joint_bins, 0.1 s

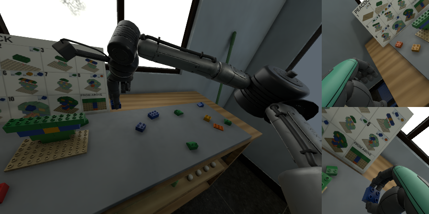R joints 134 39 -94 104 75 -81 68, 611 -83 130, 0 -1 -100, 100 -2 0, 26, tips 16 25 125, 25 65 126, 6 66 125, -10 43 56, -22 42 51. L joints 144 104 -74 121 100 -98 14, 400 419 217, -1 0 -100, -100 9 1, 53, tips 15 -13 125, 21 -81 125, 4 -81 126, -12 -82 122, -27 -84 109. Torso joints 71. Base. Head -28 12. Camera 258 -44 344, 71 -47 -52, -44 -88 18

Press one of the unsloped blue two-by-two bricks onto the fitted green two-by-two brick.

131 111 130 118 131 124 135 29 128 128 128 128 128 128 128 128 128 128 128 128 128 128 128 129 127 129 127 129 127 128 142 128 128 128 128 128 128 128 128 128 128 128 128 128 128 128 127 128 128 128 128 128
